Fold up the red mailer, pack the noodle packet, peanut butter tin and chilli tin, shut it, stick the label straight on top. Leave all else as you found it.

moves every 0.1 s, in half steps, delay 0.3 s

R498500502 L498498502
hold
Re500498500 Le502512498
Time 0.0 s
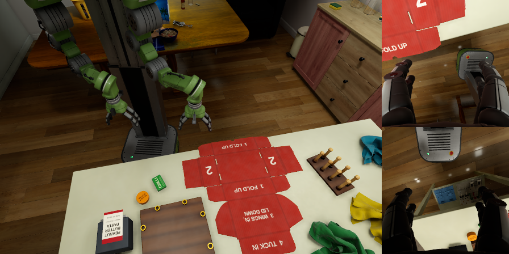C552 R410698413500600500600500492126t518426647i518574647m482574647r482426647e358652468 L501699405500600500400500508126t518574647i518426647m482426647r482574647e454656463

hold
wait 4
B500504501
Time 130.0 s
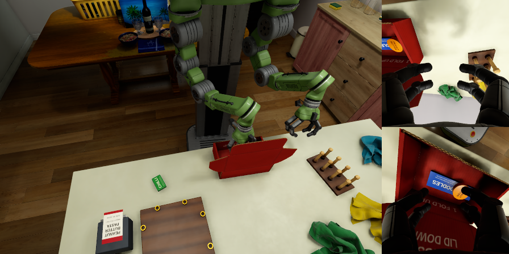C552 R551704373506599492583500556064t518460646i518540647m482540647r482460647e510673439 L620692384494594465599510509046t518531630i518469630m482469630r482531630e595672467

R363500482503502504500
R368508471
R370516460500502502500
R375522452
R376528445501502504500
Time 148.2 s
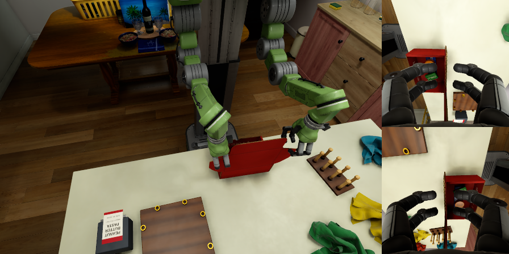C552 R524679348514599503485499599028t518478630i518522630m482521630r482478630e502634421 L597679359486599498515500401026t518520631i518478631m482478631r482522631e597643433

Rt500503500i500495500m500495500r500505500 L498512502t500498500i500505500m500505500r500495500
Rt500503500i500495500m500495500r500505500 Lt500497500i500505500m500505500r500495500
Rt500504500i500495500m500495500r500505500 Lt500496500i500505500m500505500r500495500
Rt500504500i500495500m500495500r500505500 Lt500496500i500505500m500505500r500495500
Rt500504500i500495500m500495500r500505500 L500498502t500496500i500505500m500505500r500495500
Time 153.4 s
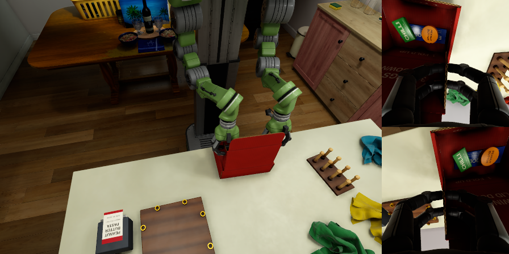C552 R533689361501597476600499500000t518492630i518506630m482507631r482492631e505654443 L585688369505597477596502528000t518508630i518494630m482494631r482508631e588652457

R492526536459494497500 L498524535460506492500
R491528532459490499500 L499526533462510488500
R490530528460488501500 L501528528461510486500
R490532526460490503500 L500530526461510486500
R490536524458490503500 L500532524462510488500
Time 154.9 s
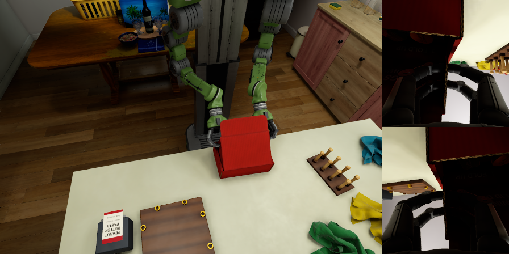C552 R530702374511556418599494510000t518492630i518506630m482507631r482492631e481671490 L584702383513557419598505519000t518508630i518494630m482494631r482508631e598668508

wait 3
Lt500495497i500510494m500511492r500489493
Lt500499500i500503499m500503499r500497499
Lt500501500i500499500m500499500r500501500
Lt500501500i500498500m500499500
Lt500502500i500498500m500498500r500502500
Lt500502499i500497499m500498499r500502499
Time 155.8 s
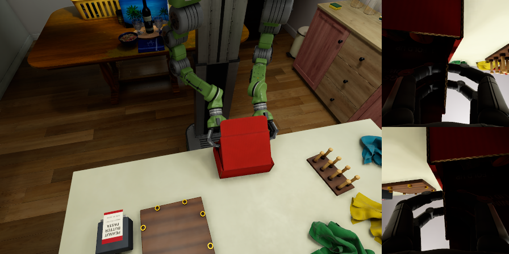C552 R530702374511556418599495510000t518492630i518506630m482507631r482492631e481671490 L584702382513556418598505519000t518509631i518494630m482493631r482508631e597668507

Lt500506499i500493500m500493499r500507499
Lt500506500r500505499
Lt500505500
Lt500500501r500501500
Lt500498500i500499500
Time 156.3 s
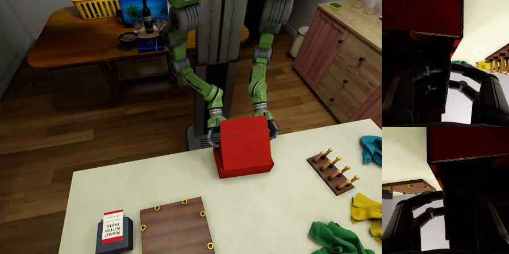C552 R530702374511556418599495510000t518492630i518506630m482507631r482492631e481671490 L584702382513556418598505519010t518515630i518488630m482488630r482513630e597668507

hold
Rm500484488 L499492508
L499470529502502498500t500499500
L504454548505504495500
Re500498500 L524456549511506492500e504486538
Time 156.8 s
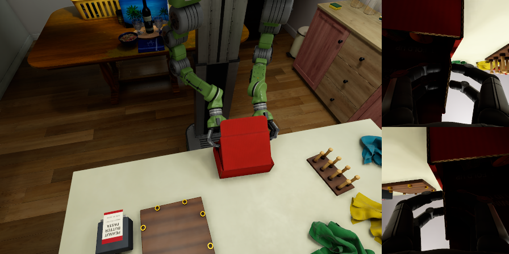C552 R530702374511556418599495510000t518492630i518506630m482507631r482492631e481671490 L584702382513556418598505519014t518516630i518485630m482485630r482515630e597668507

Re500496500 L551470538520504487500e483502521
L584492521531502479500e460508490
Re500502500 L599504498538504473500t500496500i500504500m500504500r500496500e450508452
L586504470544518474500t500495500i500505500m500505500r500495500e458512406
L562496445547532478500i500505500m500505500
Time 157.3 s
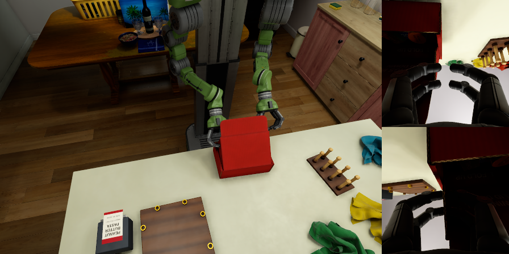C552 R530702374511556418599495510000t518492630i518506630m482507631r482492631e481670490 L591693393515563424599496516014t518515630i518485630m482485630r482515630e598665514

L543488426547544480500t500496500i500505500m500505500r500495500
L527486419545550480500t500497500i500505500m500505500r500495500
L515486417543554481500t500497500i500505500m500505500r500495500
L496490415540556481500t500496500m500504500r500496500
L474494415532560485500t500499499i500502499m500502499r500498499
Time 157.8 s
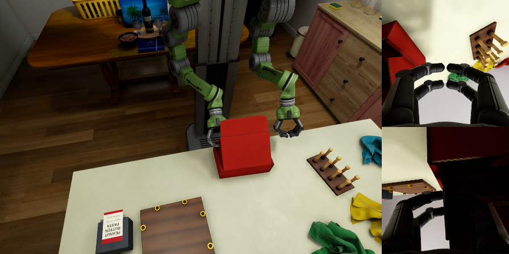C552 R530702374511556418599495510000t518492630i518506630m482507631r482492631e481670490 L609694382515585449595474484001t518509631i518491631m482491631r482509630e590667490

L453498412524564486500t500498499i500504498m500504498r500496498
L443502412518566487500t500498498
L435504413516566489500i500504498m500504498r500496498
L425512425513560490500
L413522441508552489500t500498499
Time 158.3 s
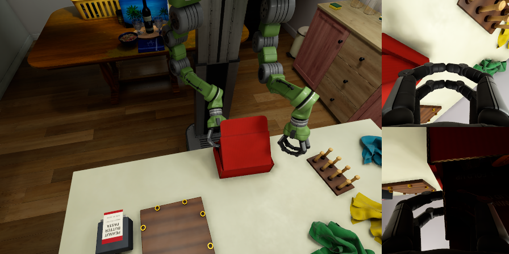C552 R530702374511556418599495510000t518492630i518506630m482507631r482492631e481670490 L603693360507595470567474431000t518507631i518494631m482494631r482506631e594659454

L397536462500540490500
Rt500505497i500490494m500489493r500511493 L387544478495532493500
Rt500501500i500497499m500497499r500503499 L389554490493526493500
Rt500499500i500501500m500501500r500499500 L403556502493522495500r500497498
Rt500499500i500502500m500501500 L438554520495512497500t500499499i500503498m500503498
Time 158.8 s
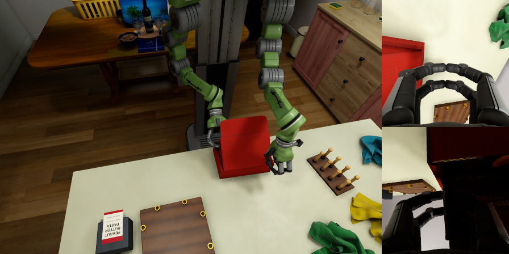C552 R530702374511556418599495510000t518492630i518506630m482507631r482492631e480670490 L581698344504597477526476406000t518507631i518494631m482494631r482506631e587651434

R501494508t500498500i500502500m500502500r500498500 L473546531
R499474529500500502500t500498500i500503500m500502500r500497500 L496528523498500500500
R498454549501498506500t500497499i500503500m500503499r500496500
R502444562503496508500t500492500i500510500m500509499r500491500
R509442569506492509500t500488500i500514500m500513499r500488499
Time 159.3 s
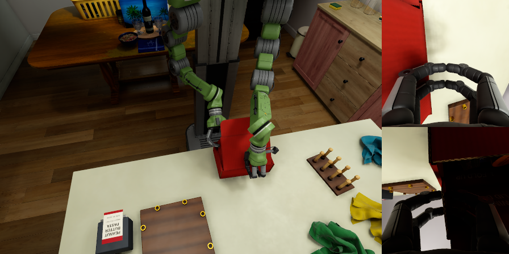C552 R530702375511557418599495510003t518489631i518508630m482509632r482491631e480670490 L564710346504596473513473405000t518507630i518495630m482494631r482506631e580656437

R523440577510488514500t500492500e463490486 Lr500498498e500502502
R533442580513484520500t500496501m500506500r500494500e474498464 Lm500502498
R538448571512480526500t501500500e490504453
R535456551507472533500e505500459
R529470526503462542500 Le501508504
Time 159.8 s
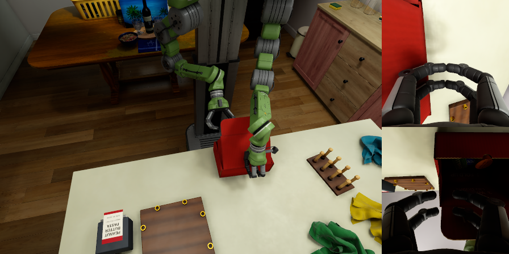C552 R532687393511562422599503516028t518477630i518521630m482522630r482478630e471665493 L564711346504596473513473405000t518507630i518495630m482494631r482507630e580657438

R523480504500454547500
R519484495498452549500
R519484491498452549500e532500485
R519486493498450551500e534504482 Lt500499499
R519484493498450551500e530496483 Le501504504
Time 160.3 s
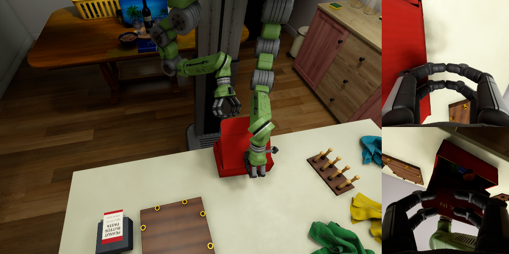C552 R539679400511569428582534546029t519477630i518523630m482523630r482477631e471665485 L564711346504596473513473405000t518507630i518495630m482494630r482507630e580657438

R519484493496450549500
R517486493496450549500 Li500502499r500498499
R517486495498452549500
R517486495497456545500
R513488496498466535500
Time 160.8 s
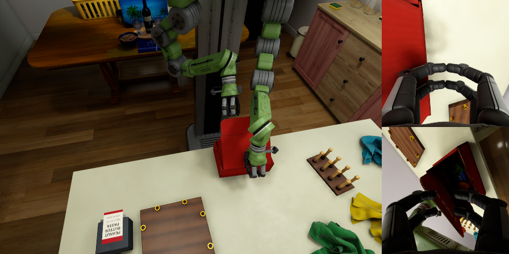C552 R544676398511572432534562571029t519477630i518523630m482523630r482477631e479663481 L564711346504596473513473405000t518508630i518495630m482494630r482507630e580657438

R510492496498476523500
R504496499500488510500 Lm500501499
hold
hold
hold
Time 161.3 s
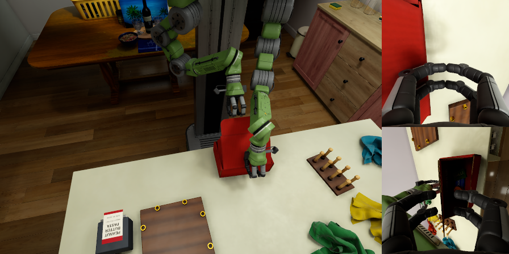C552 R547673396509574434491567574029t519477630i518523630m482523630r482477631e484660477 L564711346504596473513473405000t518508630i518495630m482494630r482507630e580657438

hold
R503498504
hold
hold
R502498502
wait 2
R500496500
R502492498498502500500
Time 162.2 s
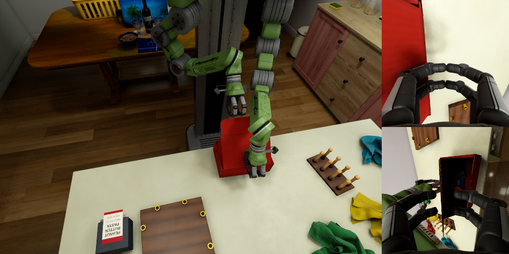C552 R547673396509574434490567574029t519477630i518523630m482523630r482477631e484660477 L564711346504596473513473405000t518508630i518495630m482494630r482507630e580657438

R504500489494502501500
R505512479488500500500t500504500i500497500m500497500r500503500
R505530469479500497500t500506500i500495500m500495500r500505500
R504540463473500496500r500505500
R504542463469500497500i500495500m500495500r500505500
R505538467467500495500t499502500i500495500m500495500r500505500
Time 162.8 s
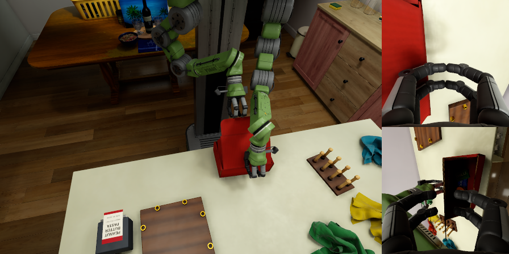C552 R548673394508572431491570571028t519478630i518522630m482522630r482478631e485661476 L564711346504596473513473405000t518508630i518495630m482494630r482507630e580657438

R505532471469500495500
R504528475471500497500t499500500i500499500m500499500r500501500
R504520477471500497500t500501499i500496498m500496498r500504498
R503516483469500497500t500501500i500499500m500499500r500501500
R501508492465500496500i500498499m500497499r500503499 L501504504
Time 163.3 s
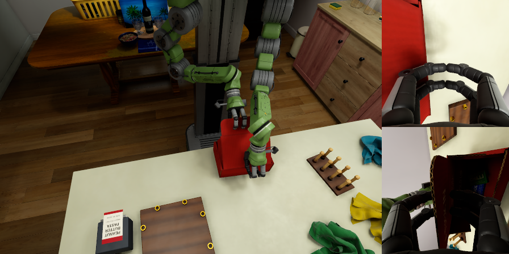C552 R549683384510552415493586551015t518484630i518515630m482515630r482485631e481668479 L564711346504596473513473405000t518508630i518495630m482494630r482507630e580657438

R500502500459500495500t500503499i500494498m500495498r500506498
R501502504452500494500t500501501i500501501m500501501r500499501
R500500502450500494500r500497501
R500500502450500494500t501500501m500502501r500495501 L501506504
R500502500448500494500i500502501r500497501
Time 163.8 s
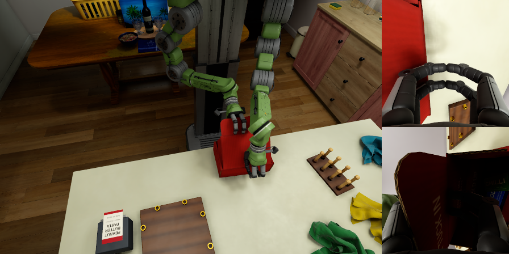C552 R549685379511525404497597524011t518486630i518512629m482513630r482489630e477671481 L564711346504596473513473405000t518508630i518495630m482494630r482507630e580657438

R500502500448500494500i500501501m500501501
R502500498448500492500
R502500498450500494500 Lr500499499
R502500498459500495500i500501502m500500502r500501500
R500498500486500498500
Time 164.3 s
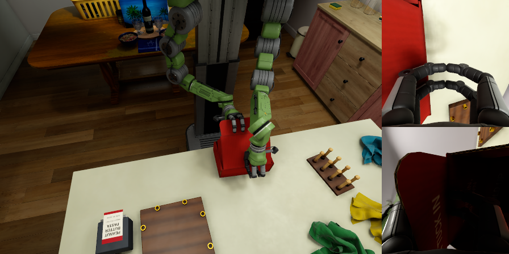C552 R549685380512482402502598482012t519486631i518514630m482514630r482484631e478676480 L564711346504596473513473405000t518508630i518495630m482494630r482507630e580657438

R498496500514502502500i500501502 Lr500498499
R498494502537502504500r500502499 L501504506
R499494504547502504500
R499496504552502506500
R499496506552500506500t499497500i500502499m500503500r500499500 L501502504
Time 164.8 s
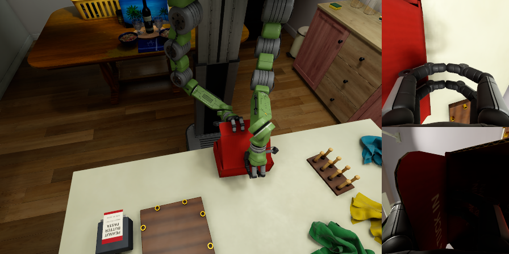C552 R550685380512464408504593464012t519486631i518515631m482514631r482485631e483678478 L564711346504596474513473405000t518508630i518495630m482494630r482507630e580657438

R497488519556500507500t499496500r500497500
R495478533560500506500m500502499
R496472547562500508500t500499500
R497470553562500508500t500504500i500497500m500496499r500503500
R498466559560500508500t500506500i500495500m500494500r500505500
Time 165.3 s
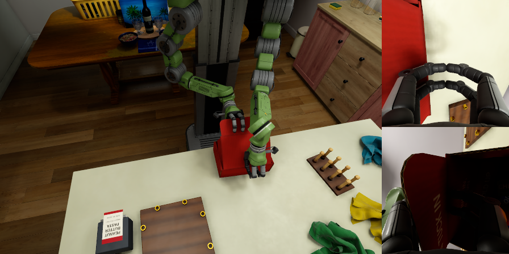C552 R549685382511509401499600509016t518484631i518516631m482516632r482485631e475673481 L564711346504596473513473405000t518508630i518495630m482494630r482507630e580657438

R499466559554500507500i500495500r500505500 L503502504
R509476545539500506500t500504500i500495500m500495500r500505500
R517486528527500504500t500503500i500495500m500494500r500505500
R517492516517500503500t500503500i500495500m500494500r500505500
R512494510511500502500t500504500i500494500m500495500r500505500
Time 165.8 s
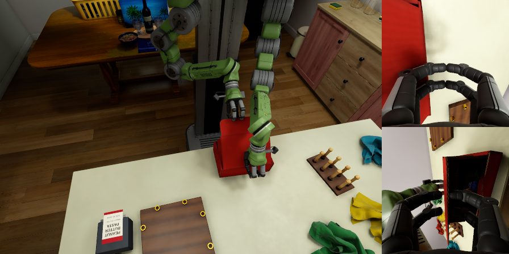C552 R548678395510558419493582557009t518488631i518513631m482512631r482487631e476666479 L564711346504596473513473405000t518508630i518495630m482494630r482507630e580657438

Rt500504500r500504500 Lm500502499r500497499
Rt500502499i500499499m500499499r500501499
R500500502t500502498i500496497m500494497r500505497
Ri500495497
R500502500 L501502504500502500500
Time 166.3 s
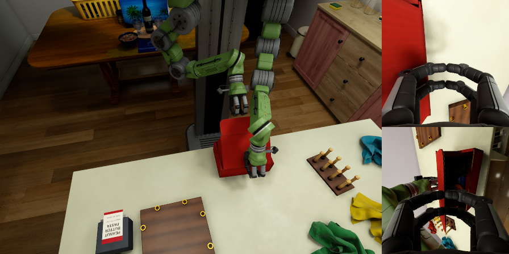C552 R551676400509569428491572568000t518493631i518506632m482506632r482493631e482664476 L564711346504596473513473405000t518508630i518495630m482494630r482507630e580657438

R495506495502502498500 L499502506504502501500
R490514489 L499502508508502501500r500498499
R490520491i500497498m500496497r500504498 L499504508510502500500
R496526499496500499500 L499504506508502501500
R498528502494500499500t500505497i500492495m500491494r500509495 Lm500501499
R499530504492500499500t500508495i500486491m500485491r500514492 L499504506m500500499
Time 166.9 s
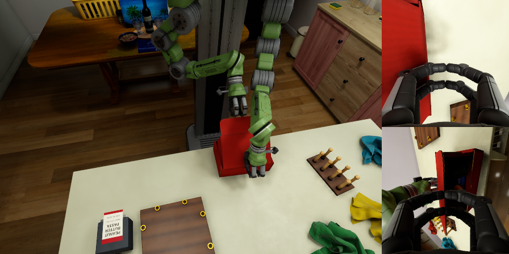C552 R550678399509570429492572569000t518493630i518505631m482505631r482493631e482665477 L564711347503597477513476404000t518508630i518495630m482494630r482507630e580656437

R499532504490500500500t500509495i500484490m500483490r500515491
R499536506488500500500t500506497i500489494m500487493r500511494 L501502506496500499500
R499544504484500499500t500503499i500493497m500491496r500507497 L501500506494500499500
R498554502481500497500t500502500i500495498m500493498r500505499 L499500504492502499500r500498499
R500558498483500497500m500493497r500506498 L499500504494502499500
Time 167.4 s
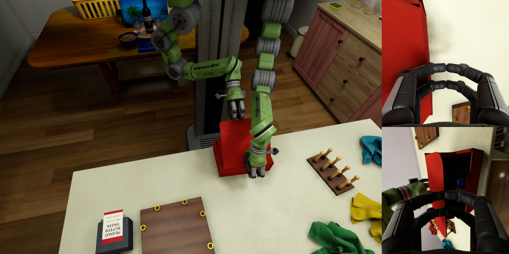C552 R550684399509566425493576565000t518494629i518505630m482505630r482495629e478666478 L564711348502598481512481403000t518508630i518495630m482495630r482507630e579655435

R501558492488500498500t500503498i500494496m500492496 L500500502m500500499
R503556483t500504498i500493496m500491495r500508496 L500498502496500499500
R504552477i500492495
R504540473502500502500t500505497i500491495m500490494r500509495
R503528471504500501500i500490494m500489493r500510494 Lr500498499
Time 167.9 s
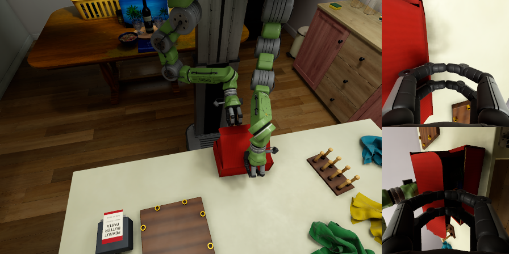C552 R549696399510555417494584554000t518493630i518505631m482505631r482494630e472669479 L564711348503597478512477403000t518508630i518495630m482494630r482507630e580656437

R503516481t500506497m500488493r500511494
R503506493502500500500t501507496i500489493m500488492
R500502500m500487492r500512493
Rt500508495i500488492m500486491r500513492 Lm500502499r500498499
Ri500487491r500514492
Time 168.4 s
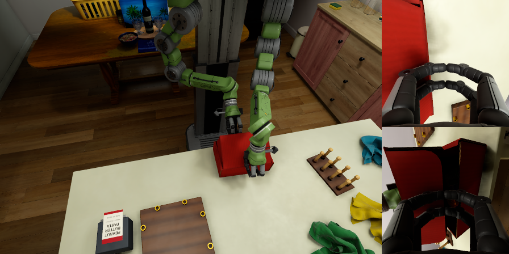C552 R550706393510556418494583555000t518493630i518505630m482505631r482494630e476671480 L564711348503597476512476404000t518508630i518495630m482493630r482507630e580657438

Rt500509494i500486490m500485490r500514491
Ri500485490m500484490r500515491
hold
L502500502
hold
Rr500516490 Lr500497499
hold
L497494509501500504500
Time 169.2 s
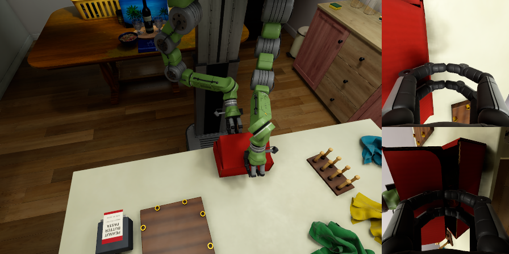C552 R550706393510556418494583556000t519494630i518505630m482504631r482494630e476671480 L564711348503597476512476404000t518508630i518495630m482493630r482507630e580657438

L493484521503502508500
L490472536506502513500
Rt500505497i500491494m500490494r500510495 L485462547509504519500r500498499
Rt500501499i500497498m500497498r500503498 L482454554509504521500
Rt500500499i500498498m500498498r500502498 L481450558509502519500
Rr500502499 L483454557506502513500
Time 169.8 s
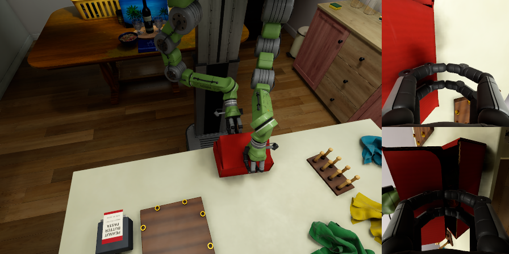C552 R550706393510556418494583556000t519494630i518505630m482504631r482494630e476671480 L562707353497598479512480403000t518508630i518495630m482493630r482506630e581657440

R504502501t500504497i500493495m500492495r500508496 L488460553t500499499
R508510501504500501500t500508495i500487491m500486491r500513492 L494480539
R514520500511500502500t500509495i500486491m500484490r500515491 L497510521i500501499
R516522499514500502500t500509495i500486491 L499532508
R512518502516498501500 L500540502i500500499
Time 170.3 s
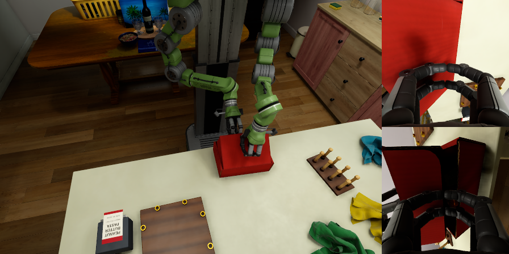C552 R551706393510556418494583556000t519493629i518505630m482505630r482494629e476671480 L558696366485597483512485402000t518508630i518495630m482493630r482506630e583657448

R503510508516498501500 L502542500t500499499
R497500517511500502500t500509494m500484490r500515491 L502542500
R490488528i500485490 L501548504
R484474539t500507495i500488492m500487491r500512492 L501554508
R475452532500500500500t500503498i500494497m500494496r500506497 L501560508i500497502
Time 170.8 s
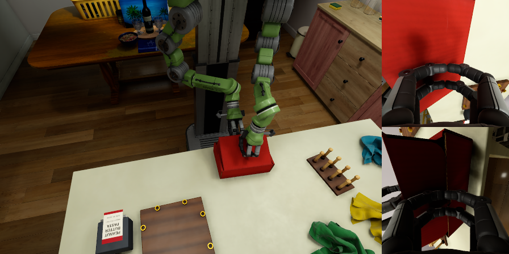C552 R552711394510566426492575566000t519494630i518505630m482505630r482494630e479672479 L558702367485598484512486402000t518509630i518497628m482493630r482506630e583659451

R461430510496500499500t499500500i500498499m500498498r500501499 L501570508t500498500
R456418491492500499500i500499499 L501578508t500498500
R455422483492502499500 L502586510t500498500
R507518495502500500500t500501499 L501504494500500500500t500498500i500495504
Rm500498498 Lt500498500i500492505m500497502r500499499
